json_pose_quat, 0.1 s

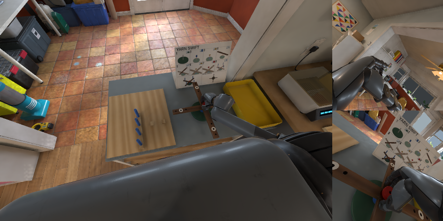R 455 -359 96, 0 0 -100, 99 -16 1, 47, tips 17 14 124, 26 78 125, 6 78 124, -13 40 67. L 436 460 772, 99 -13 1, -13 -96 -24, 96, tips 17 13 122, 29 -106 123, 6 -107 125, -18 -107 121. Base. Head -13 62. Camera 112 -15 778, 46 -11 -88, -23 -97 0
{"right": {"position": [0.455, -0.359, 0.096], "rotation": [0.003, 0.760, 0.650, 0.000], "gripper": 0.047, "thumb": [0.017, 0.014, 0.124], "index": [0.026, 0.078, 0.125], "middle": [0.006, 0.078, 0.124], "ring": [-0.013, 0.040, 0.067]}, "left": {"position": [0.436, 0.460, 0.772], "rotation": [0.036, -0.692, 0.131, -0.709], "gripper": 0.096, "thumb": [0.017, 0.013, 0.122], "index": [0.029, -0.106, 0.123], "middle": [0.006, -0.107, 0.125], "ring": [-0.018, -0.107, 0.121]}, "base": [0.000, 0.000, 0.000], "head": [-0.234, 1.075]}

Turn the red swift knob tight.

{"right": {"position": [0.455, -0.360, 0.097], "rotation": [0.001, 0.622, 0.783, 0.004], "gripper": 0.048, "thumb": [0.016, 0.015, 0.124], "index": [0.026, 0.079, 0.125]}, "left": {"position": [0.437, 0.460, 0.772], "rotation": [0.037, -0.692, 0.130, -0.709]}}
